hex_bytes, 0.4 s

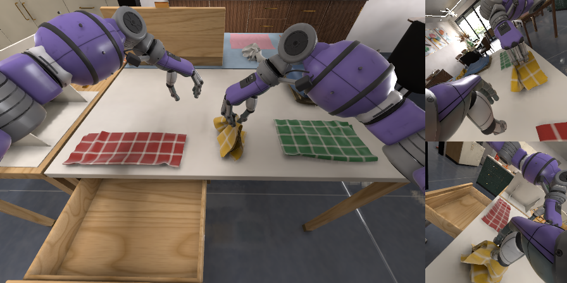R 71 327 349, 1 100 0, -100 1 0, 1, tips 16 42 122, 21 57 125, 4 57 124, -13 53 121. L -86 314 461, 5 100 1, -96 5 -26, 46, tips 15 -16 124, 21 -78 125, 4 -78 125, -13 -78 122. Base. Head 0 50. Camera 1252, 0 77 64, 100 0 0

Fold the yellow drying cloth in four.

812805875800800800FFF800800800800800800800800800800800800801802828800800800838800800800800800800800800800800800800800800800800800
